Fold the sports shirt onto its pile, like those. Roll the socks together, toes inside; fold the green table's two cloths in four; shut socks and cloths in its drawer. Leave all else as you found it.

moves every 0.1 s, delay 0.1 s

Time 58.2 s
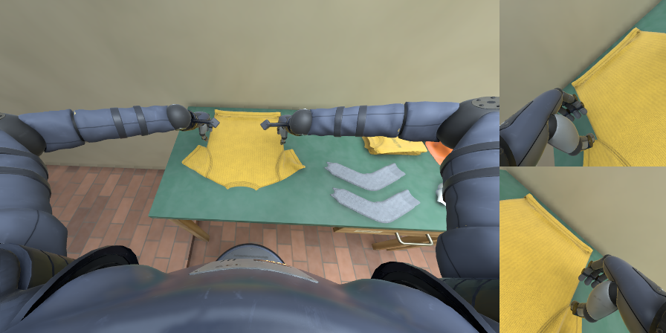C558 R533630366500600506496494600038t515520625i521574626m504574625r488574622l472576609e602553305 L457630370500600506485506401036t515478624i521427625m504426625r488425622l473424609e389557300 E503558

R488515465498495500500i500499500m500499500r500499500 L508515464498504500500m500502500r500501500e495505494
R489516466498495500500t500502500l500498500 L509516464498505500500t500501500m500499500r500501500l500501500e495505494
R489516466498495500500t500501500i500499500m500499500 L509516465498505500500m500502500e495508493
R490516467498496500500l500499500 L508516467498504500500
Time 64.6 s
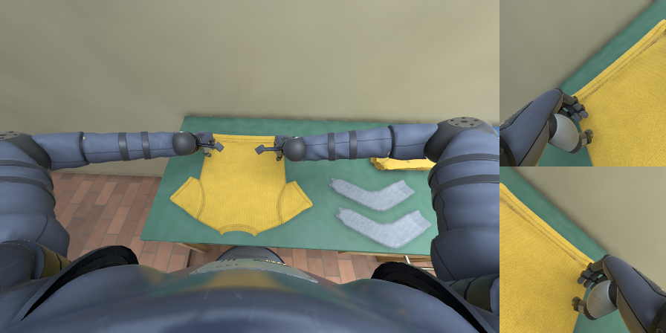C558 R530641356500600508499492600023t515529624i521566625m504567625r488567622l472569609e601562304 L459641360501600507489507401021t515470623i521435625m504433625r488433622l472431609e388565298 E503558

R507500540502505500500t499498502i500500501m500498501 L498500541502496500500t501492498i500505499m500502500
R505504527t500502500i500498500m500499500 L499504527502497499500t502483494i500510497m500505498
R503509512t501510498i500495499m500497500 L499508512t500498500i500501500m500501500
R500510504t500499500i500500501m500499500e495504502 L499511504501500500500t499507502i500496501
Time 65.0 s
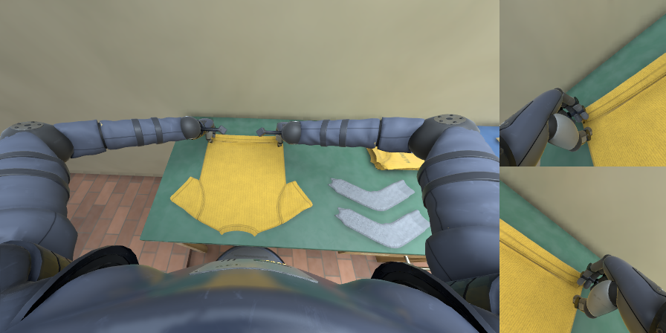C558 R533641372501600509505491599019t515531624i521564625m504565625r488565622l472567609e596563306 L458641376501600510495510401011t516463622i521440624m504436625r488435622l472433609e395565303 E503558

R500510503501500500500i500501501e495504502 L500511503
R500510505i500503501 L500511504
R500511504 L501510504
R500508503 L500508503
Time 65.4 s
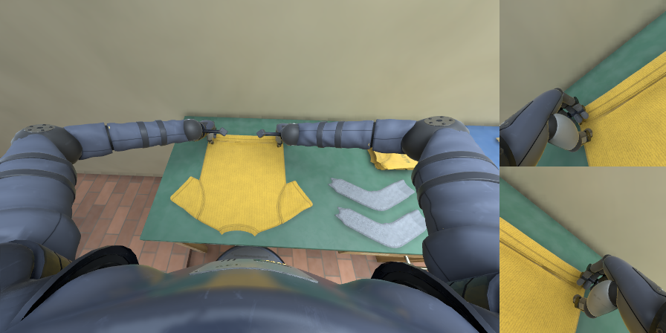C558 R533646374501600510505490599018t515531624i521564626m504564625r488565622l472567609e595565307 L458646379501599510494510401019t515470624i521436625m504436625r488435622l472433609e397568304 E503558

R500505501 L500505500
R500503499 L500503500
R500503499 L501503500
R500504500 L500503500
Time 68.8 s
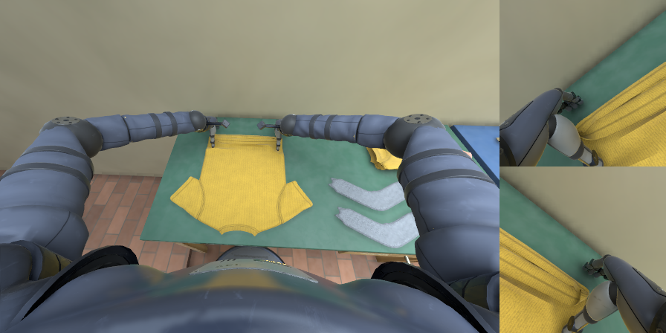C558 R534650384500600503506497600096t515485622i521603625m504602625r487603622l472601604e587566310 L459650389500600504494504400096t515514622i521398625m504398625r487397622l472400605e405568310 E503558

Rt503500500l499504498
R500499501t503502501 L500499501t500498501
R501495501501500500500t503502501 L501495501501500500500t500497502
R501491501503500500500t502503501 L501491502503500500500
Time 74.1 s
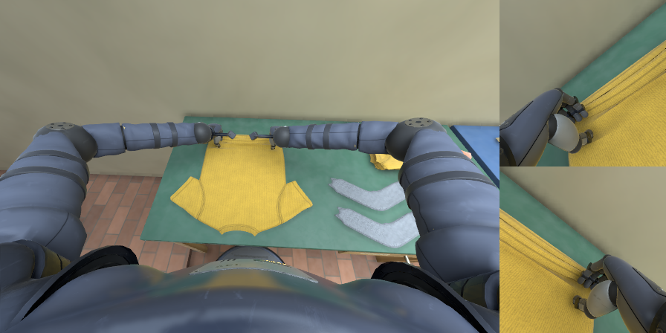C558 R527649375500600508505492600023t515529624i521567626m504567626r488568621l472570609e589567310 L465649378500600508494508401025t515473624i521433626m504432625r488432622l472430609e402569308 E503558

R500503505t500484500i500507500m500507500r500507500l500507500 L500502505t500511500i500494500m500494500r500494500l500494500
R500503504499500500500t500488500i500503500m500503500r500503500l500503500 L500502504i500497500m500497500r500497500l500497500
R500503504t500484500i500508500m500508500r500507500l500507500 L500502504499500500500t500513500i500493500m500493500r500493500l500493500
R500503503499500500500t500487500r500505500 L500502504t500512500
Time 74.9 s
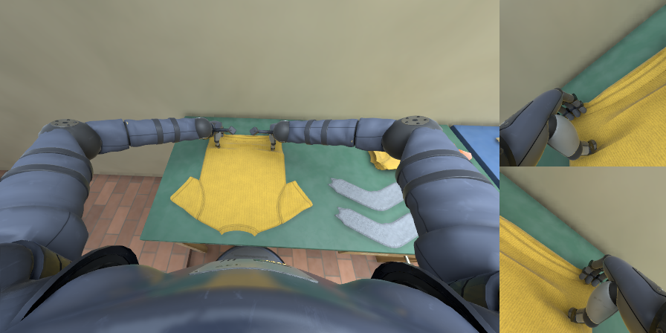C558 R527649378500600505506495600054t515509624i521578626m504578626r488578622l472580610e587567310 L465649381500600505494505400051t514489624i521423626m504422625r488422622l472419609e404569309 E503558

Rt500506500i500496499m500498499r500494500l501494500 Lt501503500i500497500m500498500r500498500l500498500
R500503501t500507500i500497499r500495500l500495500 L499502501t501505500i500494500m500496500r500497500l500496500
R501503503499500500500t500506500i500501500m500501500r500500501l500501500 L499502503499500500500t501504500i500495500m500498500r500499500l500498500
R501503504t500499501i500509501m500508501r500510500l500508500 L500502504t501508499i500491499m500494500r500495500l500495500
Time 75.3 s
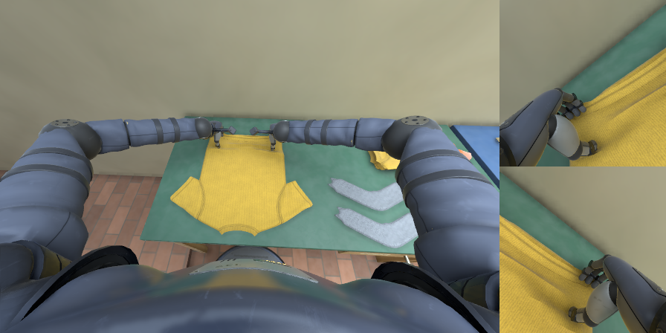C558 R527649378500600505505495600049t515512624i521575625m504576625r488574622l472575610e587567311 L465649381500600505494505400055t515490624i521420626m504420625r488419621l472417609e404569310 E503558

R501503505t500501501i500506501m500505501r500508500 L500502505t501505500i500494500m500497500r500498500l501498500
R501503505t500493500i500510500m500509500r500512499l500511499 L500502505t500511499i500487499m500490500r500492500l501496500
R501503504500500499500t501497500i500503500m500504500r500503500 L501502505499500500500t500506500i500498500m500493500r500497500l500497500
R501503504t501491500i500509500m500510500r500508500 L501502504t500511499i500495500m500487499r500492500l500495499
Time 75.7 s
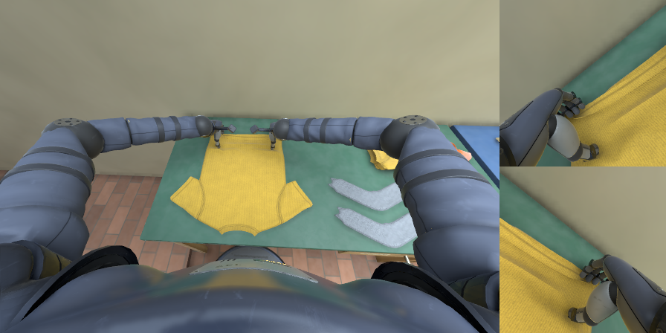C558 R527649380500600504505496600061t515508625i521584626m504584625r488585622l472587609e586567311 L465649383500600504494504400070t515497624i521410625m504413625r487414621l473412609e405569310 E503558

R501503505499500500500t501493500i500503500m500503500r500502500l500503499 L500502504t500506500i500500501m500496500r500497500l500496499
R501503504t501489500i500509500m500508500r500509500l500504499 L500501504t501510499i500494500m500494500r500492500l500493497
R500503503t500491499i500504500m500502500r500503500l500503499 L500501504t500505500i500498500m500500501r500496500l500496498
R500502504t500486498i500510500m500510500r500510500l500507497 L500501504t500509499i500493500m500495500r500492500l499493497
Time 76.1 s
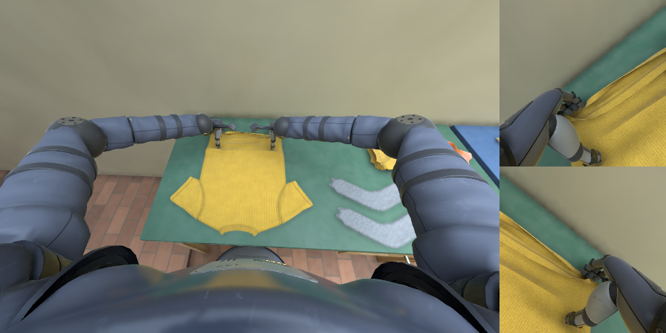C558 R527649381500600503505497600077t515499625i521591626m504591626r487591622l472593608e585567311 L465650385500600503494503400085t515506623i521407625m504405625r487407622l473407608e407569311 E503558

R500502504t500491499i500505500m500504500r500504500l500504498 L500501504t500505500i500497500m500499500r500498500l499496498
R501502503t500488497i500508499m500510500r500510500l500508496 L500501505t500508498i500492500m500493500r500492500l500493497
R501502504t500494498m500503500r500504500l500503499 L500501505500500500500t500503499i500496500m500497500r500497500l500496498
R501501504t500492496i500507498m500508499r500508500l500507497 L500501504t500505497i500493499m500491500r500493500l499491495
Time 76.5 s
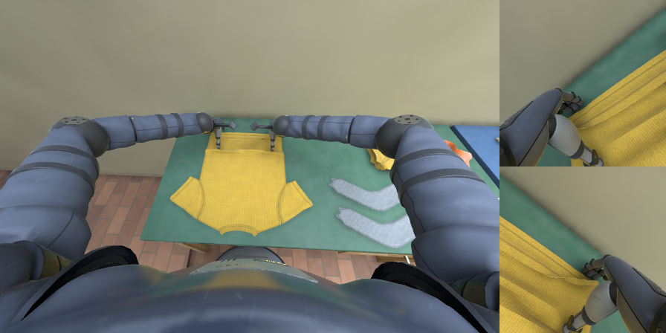C558 R527650383500600503505497600096t515487623i521600625m504600626r487600622l472599605e584567311 L465650386500600503494503400096t516514622i521399625m504401626r487400622l473403606e408569311 E503558

R500501504500500500500r500506500l500504498 L501500504500500500500r500494500
R500500505499500500500t500497498 L500499505499500500500t500501499
R500498507498500500500t500503502i500501500 L501498507498500500500t500498502
R500497508497500500500t500507503 L500498508497500500500t500495503
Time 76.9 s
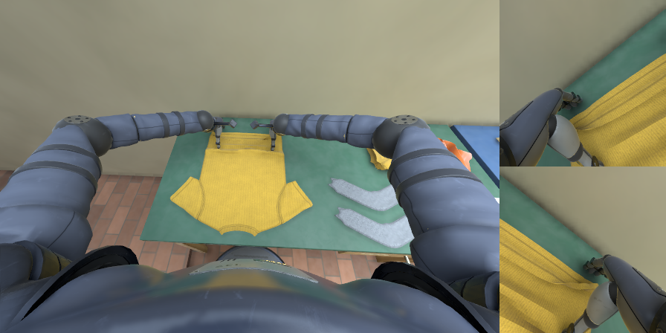C558 R528650385500600501505499600096t515481619i521605624m504606625r487607622l472604602e582567312 L465650388500600501494501400096t516518620i521394624m504394625r487393622l471396602e409569312 E503558

R500498508t500506503e493496503 L501498508
R501498508499500500500e493496503 L501498508499500500500
R501498508499500500500t500501501 L501498508499499500500
R500499508498500500500 L500498508498500501500
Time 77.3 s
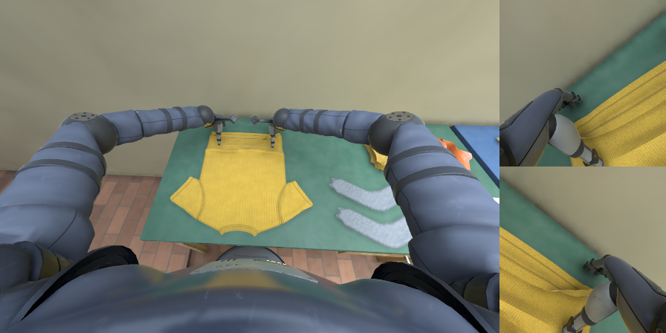C558 R528649388500600498505502600096t515487623i521606624m504606625r487607622l472604602e579566313 L466649391500600499494499400096t515513623i521394624m504393625r487393622l471395602e412568314 E503558

R500500507 L501499508
R501494505502500500500 L500493506502500500500
R501485501507500500500t500503501i500498501m500498501r500497500l500499501 L500485501507499499500t500499501i500502501m500501500r500501500l500501501e490492498
R500479495508500500500 L499480494508500499500t500496501i500504501r500503500l501502501
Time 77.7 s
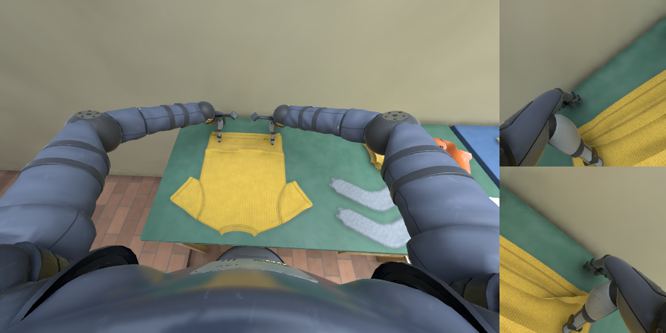C558 R528648391500600499505501600096t515488623i521606624m504606625r487607622l472604602e577566313 L466647394500600499494499400096t515513623i521394624m504393625r487393622l471395602e415568314 E503558

R499479487i500497501r500499500 L499480486t500492502i500507502m500502500r500505500l501503502
R499482483t500505501i500497501r500497500l500498501 L499482483501500500500t499494502i500503501m500501500
R499483483t500509502i500495501m500499500r500495500l500497502e513486498 L499483483t499498501r500501500l500499500
R499483484t500503500i500497500m500496499r500496500l500498501 L499483483t500499500i500501500m500505500r500503500l500502501
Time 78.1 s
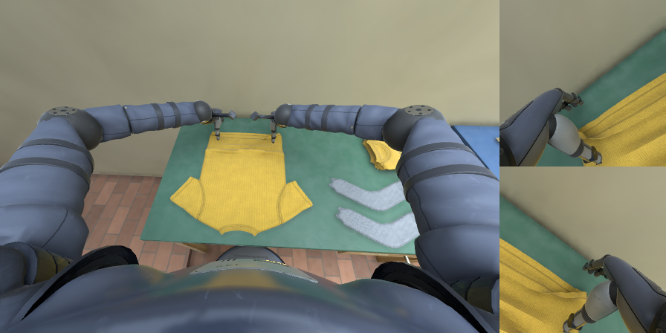C558 R528639386500600505505495600096t515492624i521602625m504604626r487603622l472602604e584562312 L465639389500600505494505400094t515506625i521399626m504395625r487398622l472398603e407563313 E503558

R499483483m500496500r500498500 L499482483l500503501
R500487487t500501500m501500500l500499501 L499487487t500499500m500505500
R500494494t500499500m500499500 L500494494t500496501i500501500m500499500
R500499499 Lt500488502i500505501m500501500
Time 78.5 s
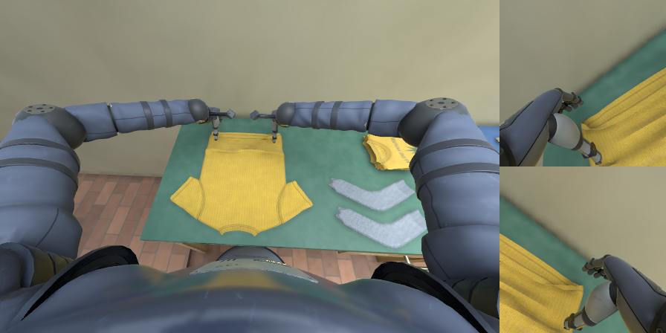C558 R528633380500600505505495600090t515496625i521599625m504601625r487600622l472601604e589557311 L465633383500600506495506400090t515506625i521401626m504400625r487400622l473403606e402560310 E503558

Rm500498500 Lt500499500i500501500m500501500
Lt500494501i500504501m500505500
Lt500508498i500496499m501500500
R499500499t500504500i500496500m500496500r500496500l500499501 L501500499500501500500t500502499i500501499m500503500r500504500l499499500
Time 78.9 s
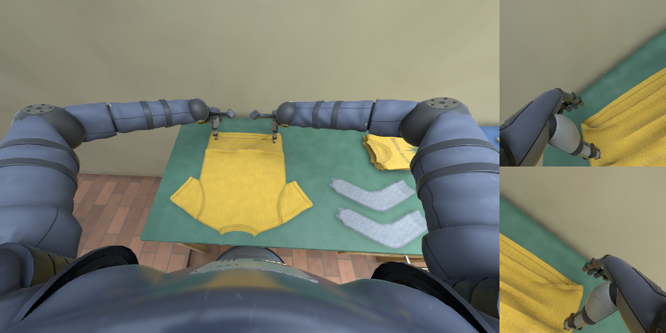C558 R527633380500600505505495600090t515494625i521599625m504599625r487600622l472598606e589556311 L465633383500600505494505400081t515499626i521404627m504402625r487400622l473404606e402560310 E503558

R497503498500497500500t500506501i500496501m500498500 L503502498500503500500t500501500i500499500m500501500
R495505497500494500500t500503500i500496500m500497500r500498500l500496502 L505505497499506500500t500485501i500507501m500505500r500506500l499502501
R495505497499492499500t500503500i500496500m500495500r500496500l500498501 L505506496499508501500t500498499i500503499m500505500r500505500l500503501
R494505497499492500500t500507499i500492499r500495500l500494502 L505505496500508500500t500497498i500507499m500505500r500505500l500504502e499497500
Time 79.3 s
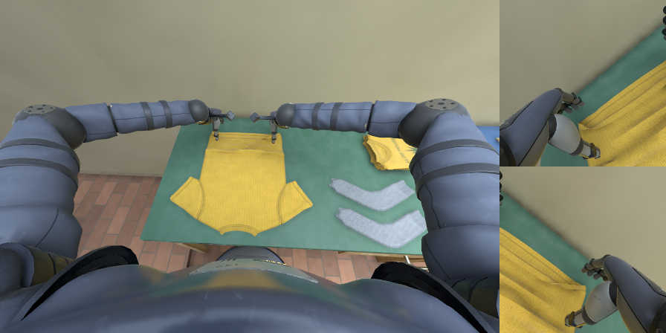C558 R526634379500600505499495600082t515499625i521595626m504597625r488597622l472596607e589557311 L466634382500600504488504401075t515495626i521406627m504405625r487405622l472404607e402560310 E503558

R494505496499492500500t500503500i500496500m500495500r500496500l500496501 L506504495500508500500t500505498i500505499m500505500r500505500
R494505496499492500500t500506500i500496500m500495500r500493500l500497501 L506504496499508500500t500498499m500505500r500505500l500507502
R494504497499492500500i500494500m500495500r500496500l500495501e498499501 L506505496499508500500t500495500i500505500m500505500r500505500
R494505496499492500500t500509500i500493500m500491500r500492500l500492501e498498501 L505506496499507500500i500504500m500505500r500505500l500507501
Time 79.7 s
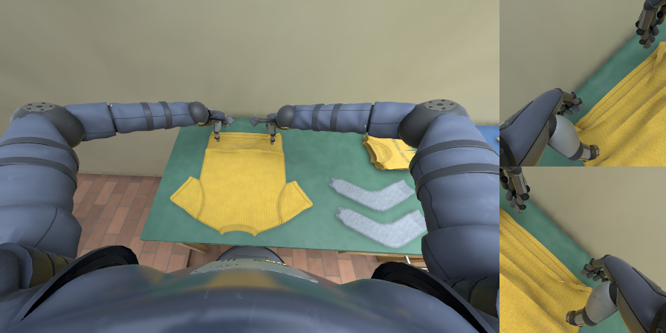C558 R523636378500600503487497599070t515505625i521589625m504590625r488590622l472591608e590557311 L469636381501600503476504403069t515496624i521412626m504411625r488412622l472411609e402559310 E503558

R494505497500492500500t500508500m500495500r500496500 L505506495499507500500t500494500i500504500m500505500r500505500l500505500
R494505497500492500500t500509500i500495500m500491500r500492500l500495500 L505505495499508500500t500491500i500505500m500509500r500505500
R495505496499493500500t499502500i500495500m500495500r500495500l500495500 L506505496499508500500t500495500i500505500m500505500r500505500l500504500
R495505496499493500500t499506500i500491500m500491500r500491500l500495500 L506505496500508500500t500492500i500509500m500509500r500509500l500504500
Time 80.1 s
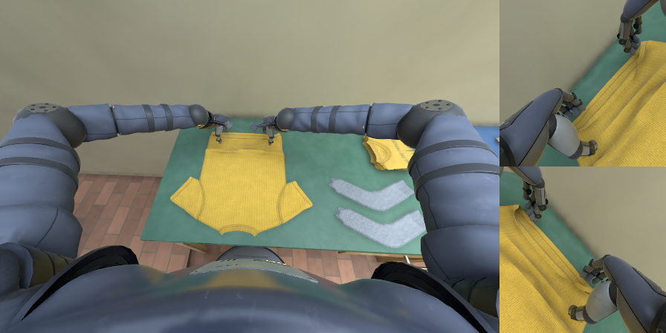C558 R521639376500600502476498597052t515514625i521581625m504581625r488583622l472582609e589558311 L471639379501600502465502406054t515488624i521418626m504419625r488418622l472417609e402560310 E503558

R494505496499492500500t500503500i500495500m500495500r500495500l500495500 L505505496500508501500t500496500i500505500m500505500r500505500l500504500
R494505496499492500500t500508500i500495500m500495500r500491500l500495500 L505505496499508501500t500492500i500509500m500509500r500509500l500508500
R494505497500492500500t500504500i500495500m500495500l500495500 L505504496499507500500t500491500m500505500r500505500l500504500
R494505497500492500500t500508500i500490500m500490500r500490500l500495500 L506504496499507500500t500490500i500510500m500505500r500509500l500508500
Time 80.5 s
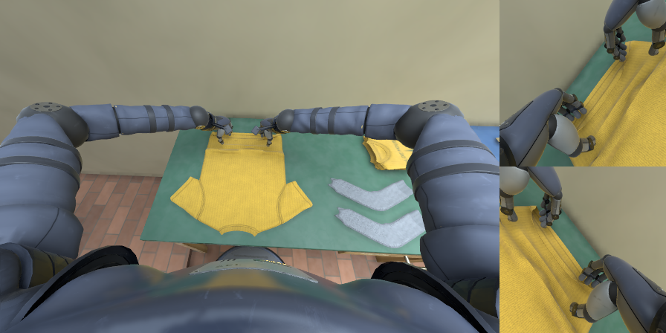C558 R518641375500600501465499594040t515519625i521574625m504574625r488574622l472576609e588558311 L474641377500600501455501411039t515481624i521427626m504427625r488426622l472424609e403560311 E503558

R494505496499492500500i500495500m500495500r500494500l500495500 L506505495499508500500t500492500i500506500m500505500r500505500l500504500
R494506497499493500500t500506500i500494500m500495500r500494499l500495500 L506506496500507500500t500497500i500505500m500505500r500505500l500505500
R496509499t500502500i500499500m500499500l500495500 L503509498500504500500t500499500m500503500r500503500l500504500
R499512500t500507498i500495499m500497499 L501512500t500492498i500506499m500502499
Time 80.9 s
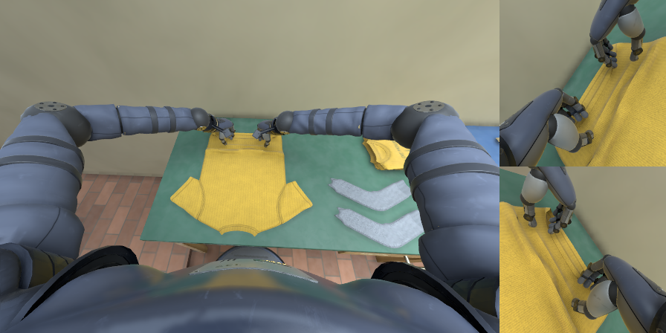C558 R516644373500600500455500589026t515526625i521566626m504567625r488566622l472569609e587559312 L476643375500600500446500416023t515472624i521435626m504433625r488433622l472430609e404560312 E503558

R500513500500500500500t500502499i500499500m500499500e494505502 L500513501t500498500i500501500m500502500
R500512502t500508498i500496499m500498499e495504501 L500512502t500493498i500504499m500503499
R501506507t501512497i500494498m500497499 L500507506t500503501i500498500m500499500
R501502510t501515496i500492498m500496499r500495500l500495500 L500502510m500501500
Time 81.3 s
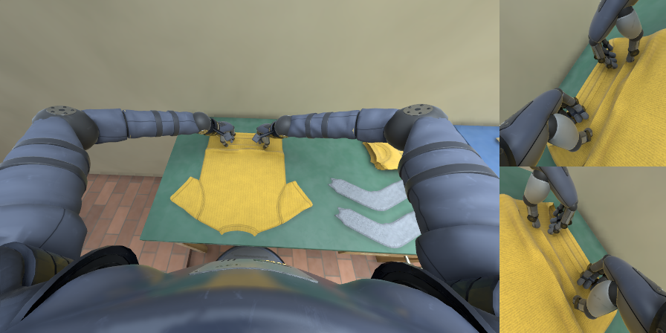C558 R516649374500600500455500589017t515532623i521563625m504565625r488565621l472567609e585561312 L476649376500600500445500416015t515467623i521438625m504436625r488435622l472433609e406562312 E503558

R501500512t500495501i500503501m500501501r500498500l500498500 L501500513
R501500512t500495502i500502502m500501501r500495500l500495500 L501500512m500501500
R500500512t500497501i500501500m500499500r500496500l500496500 L501500512e509497505
R500500512t500501500i500498500m500499500 L500499512e509497505
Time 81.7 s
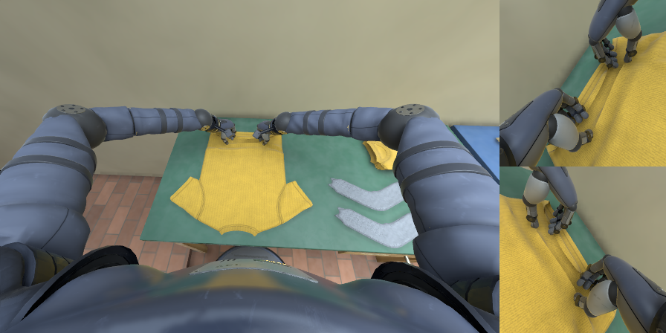C558 R516649379500600500455500589014t516534623i521562625m504564625r488561621l472563609e582561313 L476649381500600500446500416020t515471624i521436625m504436625r488435622l472433609e409563314 E503558

R501500512t500501500m500499500 L501499513e509499504
R501499513t499498501i500501501 L501500513e510501504
R501500512r500499500l501499500 L501501512
R501500512t499494501i500504500m500502500r500507500l501507500 L501500512
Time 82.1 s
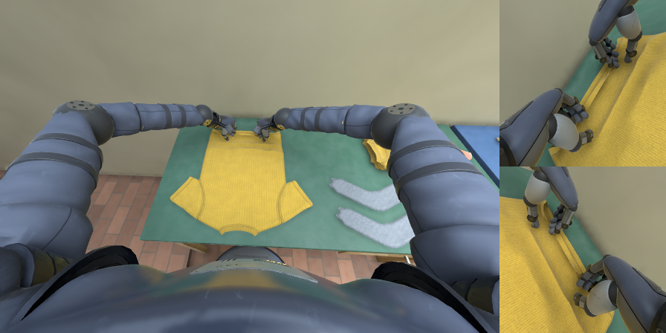C558 R516648384500600500455500589012t516535623i521560625m504562625r488558621l472560609e579562314 L477649386500600500445500416020t515471624i521436625m504436625r488435622l472433609e413562316 E503558

R500501512 L500500512
R500500511l500506500 L501500511
R501501507 L500501507
R501502503 L500502503
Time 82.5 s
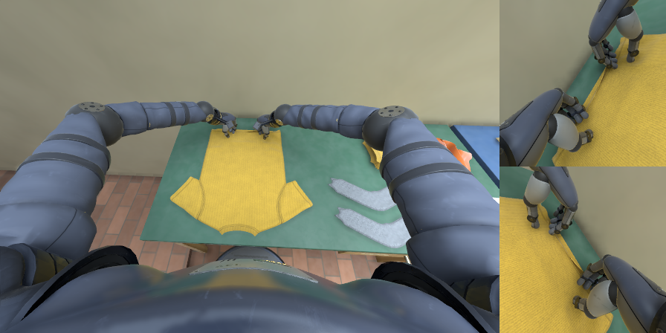C558 R517649389500600500455500589019t515530624i521564625m504564625r488564621l473567609e575564314 L477649391500600500445500416020t515471624i521436625m504436625r488435622l472433609e417564317 E503558

R500502501 L500502501
R500502502 L500502502
R500502505 L500502505
R500502507 L501501507m500499501
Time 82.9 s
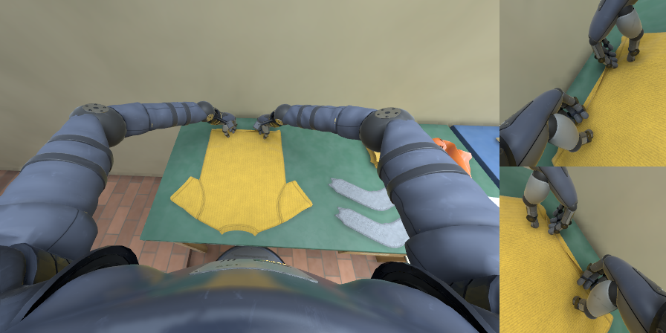C558 R517649390500600500455500589020t515529624i521564625m504564625r488565621l473567609e574565315 L477650392500600500445500416020t515471624i521436625m504436625r488435622l472433609e418565317 E503558

R501502508 L501501508
R501502508m500501501 L500501508t499500500i500499501
R501502509i501501501 L500501509m499499501
R501500508t500501500 L500500508
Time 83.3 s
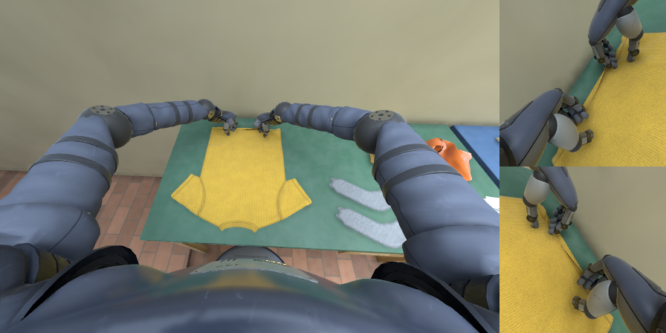C558 R517649394500600500455500589020t515529624i521564625m504564625r488565621l473567609e572567315 L477649395500600500445500416020t515471624i521436625m504436625r488435622l472433609e421566318 E503558

R501496504e497494502 L500496504
R500491500e503490502 L500490501
R500486499e505488502 L500486499m500499500
R501485497i499500500 L499485497
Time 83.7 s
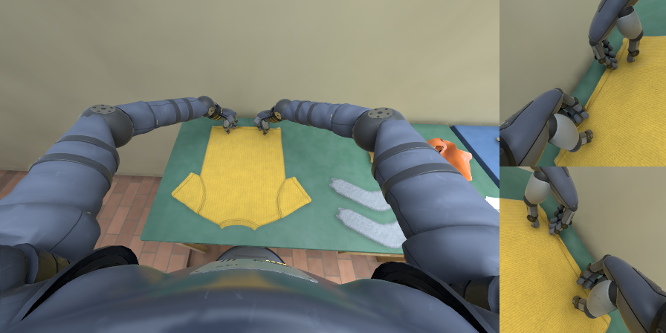C558 R517647394500600500455500589020t515530624i522564626m504565626r488565621l473567609e571565315 L477647397500600500445500416020t515471624i521436626m503435626r488435622l472433609e422566317 E503558

R505484492 L495484492i500500499m501500499e487484499
R509483488 L490483489e481482497
R511482486t500499500 L487482487e478484495
R511482485 L488482486e478485493
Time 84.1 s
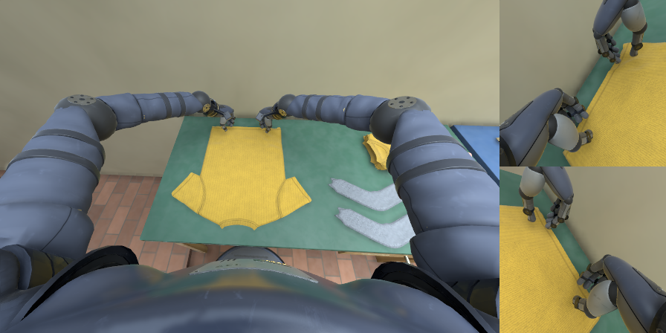C558 R519640391500600500455500589020t515530624i521565626m504565626r488565621l473567609e577558315 L474640393500600500446500416020t515471624i521436625m504435625r488435622l472433609e416560317 E503558

R511482485 L488482486e480485493
R510484487 L489484488
R506490492 L493490493
hold
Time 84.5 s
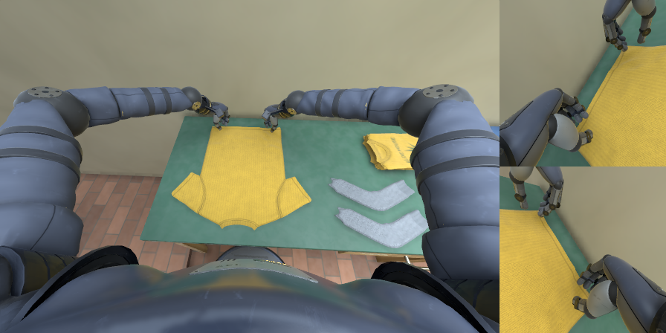C558 R524633386500600500455500589021t515529624i521565626m504565626r488565621l473567609e586551313 L469633388500600500446500416021t515471624i521436625m504435625r488435622l472433609e407553314 E503558

hold
hold
hold
R486498483500495500500r500501500l500501500 L498499501500504500500i500499500r500499500
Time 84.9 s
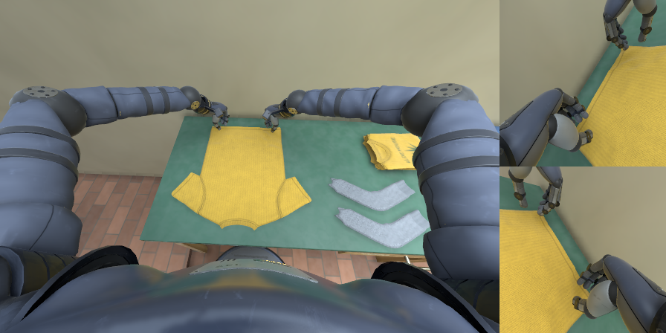C558 R524633385500600500455500589021t515529624i521565626m504565626r488565621l473567609e587551312 L469633388500600500446500416021t515471624i521436625m504435625r488435622l472433609e406553313 E503558

R472497467500491500500t500499500i500501499m500501499r500502500l500502500 L495498502500508500500t500501500m500499500l501499500
R466496460500489500500 L493498502500510499500
R466496461500489500500t500498500i500502500m500502500r500502500l500502500e498493501 L494498501500510499500t500502500i500498500m500498500r500498500l500498500
R466496461500489500500 L494498502501510500500
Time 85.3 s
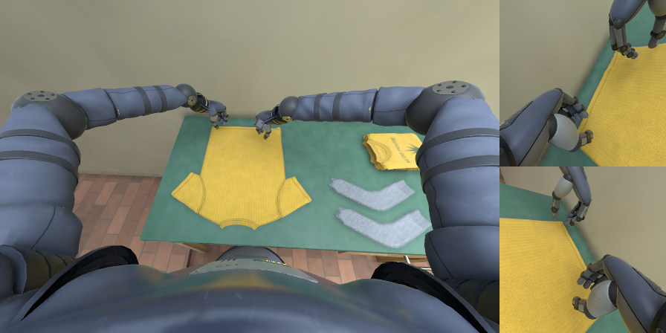C558 R513632372500600500444500583022t515528624i521565625m504565625r488567621l473568609e588549312 L467632389501600500436500423022t514472624i521435625m504435625r488434622l473432609e405555313 E503558

R466496461499489500500t500498500i500502500m500502500r500501500l500502500 L494498502501510500500t501502500m500498500r500498500l500498500
R467496460499489500500 L494498503500510500500
R467496460500489500500t500498500i500502500m500502500r500502500l500502500 L494498502500510500500t500502500i500498500m500498500r500499500l500498500
R466496461500489500500e486498505 L495498502500510500500t500501500r500499500l500499500
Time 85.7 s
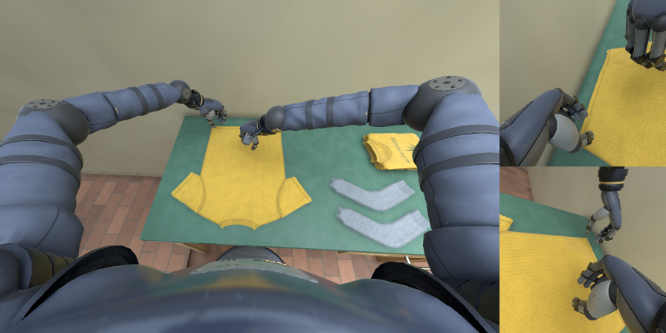C558 R498630356500600500431500573026t515526624i521567625m504567625r488568621l473570609e585548313 L465631390501600500426500433026t515474624i521433625m504433625r488432622l473430609e404558312 E503558

R467496461499489500500t500498500i500502500m500502500e484497506 L494498502500509499500t500502500m500498500r500498500l500498500
R467496461499489500500m500501500l500501500e482499506 L494498502501509499500l500499500
R466497462500489500500e479501506 L494499502501510500500t500501500
R460499470500491501500e470503507 L494499503500509500500
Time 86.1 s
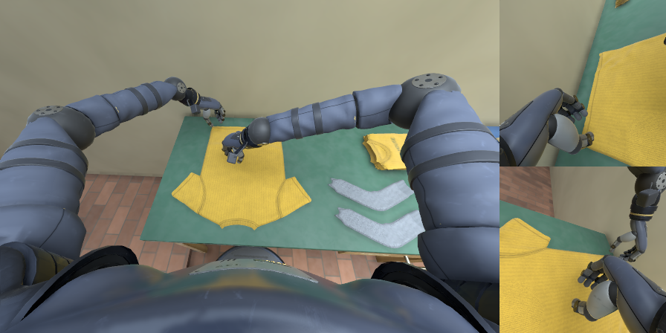C558 R484628339500600500421500561030t515524624i521569625m504569625r488569621l472571609e578548315 L462631391502600501417502444030t515476624i521431625m504431625r488430622l472428609e405562311 E503558

R455501479500493501500 L495500503500508500500
R452503483500493500500 L494501503500508500500
R451503483500493500500 L495501503500509499500
R452503482500493501500e459514500 L495501502500509499500
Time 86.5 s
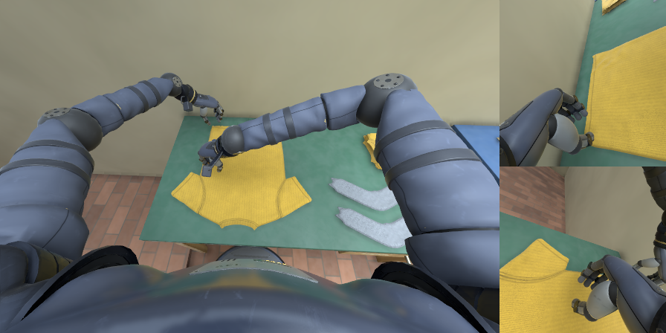C558 R465628329500600500414500551030t515524624i521569625m504569625r488569621l472572609e563549317 L460630392502600501410502456030t515476624i521431625m504430625r487430622l472428609e407564312 E503558

R452503482500494501500e464529496 L495501502500508499500
R452503483500494500500e466539492 L495501502501508500500
R453504483501493500500e465542488 L495502503501508500500
R453504483501493501500e463541484 L495501503500508500500
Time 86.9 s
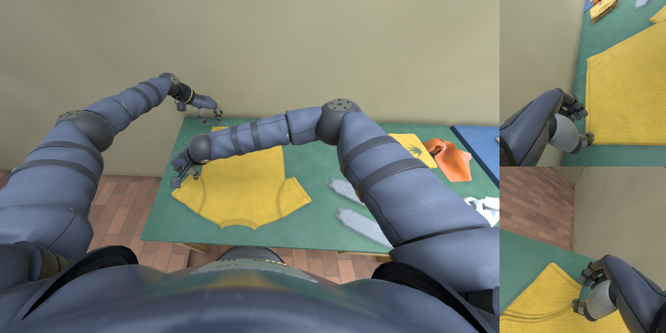C558 R444631322500600499409500543030t515524624i521569625m504569625r488569621l472572609e547561316 L458632393503600501406503467030t515476624i521431625m504430625r487430622l472428609e411566314 E503558

R455503484501494501500e464536481 L495501502500508499500
R472501490e476523486 L497500501
R490500496e492507495 L499500500500502500500
R500500500500500501500
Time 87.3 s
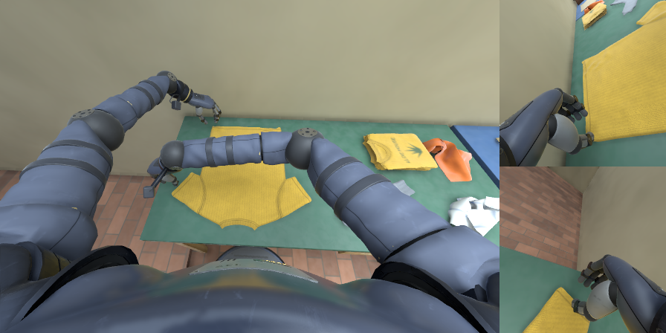C558 R429631316500600500407500536030t515524624i521569625m504569625r488569621l472572609e533575309 L456632394505600501403505476030t515476624i521431625m504430625r487430622l472428609e416567315 E503558

hold
hold
hold
R500505500e500505500 L499505500e500504500
